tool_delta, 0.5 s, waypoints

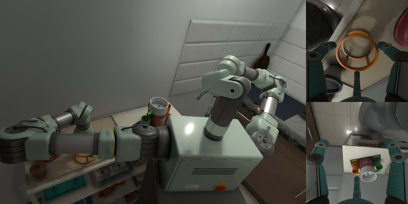R 397 525 723, 0 100 0, -100 0 -9, 142, tips 0 -82 147, 71 41 147, -71 41 147. L -218 776 574, 0 100 0, -98 0 -20, 112, tips 0 64 147, 55 -32 146, -56 -32 147. Base. Camera 1672, 10 60 79, 99 -17 0

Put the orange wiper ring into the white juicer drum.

R500500500 L500500502500500500477t500486501i480511500m520511500 B500500500
